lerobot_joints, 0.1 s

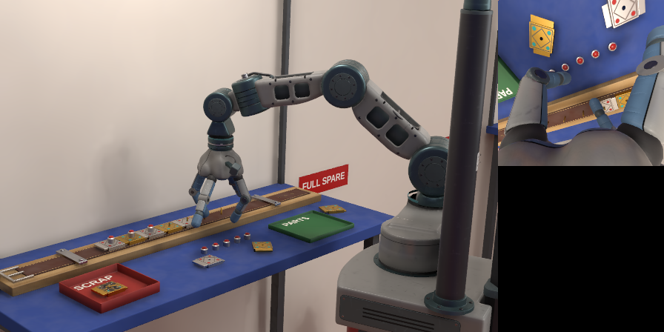R joints 86 -100 43 68 0 69 9, 545 -49 67, 0 0 -100, 100 9 0, 55, tips 0 -37 158, 124 0 138, 0 37 157, -125 0 138. Torso joints 556. Base. Camera -378 1567 703, 45 -85 -27, -88 -47 2
{"j1.pos": 85.9, "j2.pos": -99.9, "j3.pos": 42.9, "j4.pos": 67.6, "j5.pos": 0.3, "j6.pos": 69.2, "j7.pos": 8.7, "grip.pos": 34, "thumb_x.pos": 0.0, "thumb_y.pos": -37.3, "thumb_z.pos": 157.6, "index_x.pos": 124.0, "index_y.pos": 0.0, "index_z.pos": 137.7, "middle_x.pos": 0.0, "middle_y.pos": 36.8, "middle_z.pos": 157.3, "ring_x.pos": -124.6, "ring_y.pos": 0.0, "ring_z.pos": 137.6, "t1.pos": 556.0, "forward.pos": 0.0, "left.pos": 0.0, "turn_left.pos": 0.0}

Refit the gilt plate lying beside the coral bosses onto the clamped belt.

{"j1.pos": 92.6, "j2.pos": -107.0, "j3.pos": 38.1, "j4.pos": 76.2, "j5.pos": 0.2, "j6.pos": 65.5, "j7.pos": -0.2, "grip.pos": 34, "thumb_x.pos": 0.0, "thumb_y.pos": -36.9, "thumb_z.pos": 156.8, "index_x.pos": 124.4, "index_y.pos": 0.0, "index_z.pos": 137.3, "middle_x.pos": 0.0, "middle_y.pos": 37.0, "middle_z.pos": 157.4, "ring_x.pos": -124.9, "ring_y.pos": 0.0, "ring_z.pos": 137.2, "t1.pos": 556.6, "forward.pos": 0.0, "left.pos": 0.0, "turn_left.pos": 0.0}
